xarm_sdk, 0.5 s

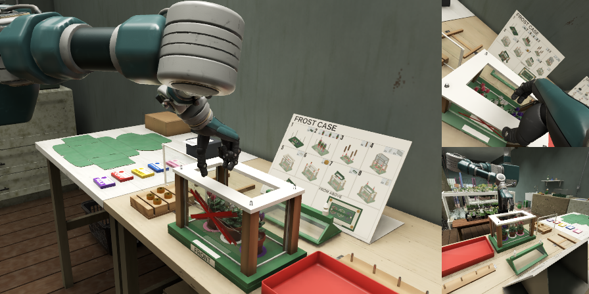R 448 -201 239, 1 -1 -100, 100 0 1, 55, tips 15 12 124, 24 82 126, 6 82 125, -10 40 66, -22 39 59. Base. Camera -94 -874 565, 61 74 -30, 77 -63 1
arm.set_servo_cartesian([447.7, -201.4, 238.5, 179.3, 0.4, 90.2])
arm.set_gripper_position(490)
arm.move_thumb(14.9, 11.5, 124.3)
arm.move_index(24.0, 81.5, 125.8)
arm.move_middle(6.2, 82.2, 125.2)
arm.move_ring(-9.7, 39.9, 65.8)
arm.move_little(-21.7, 39.2, 59.4)
base.move(0.0, 0.0, 0.0)

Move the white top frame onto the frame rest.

arm.set_servo_cartesian([453.8, -204.9, 235.3, 179.6, 0.2, 90.0])
arm.move_thumb(15.0, 12.0, 124.3)
arm.move_index(24.0, 81.4, 125.8)
arm.move_middle(6.2, 81.7, 125.3)
arm.move_ring(-9.7, 39.8, 65.8)
arm.move_little(-21.5, 39.2, 59.5)
base.move(-6.6, 4.4, 0.0)
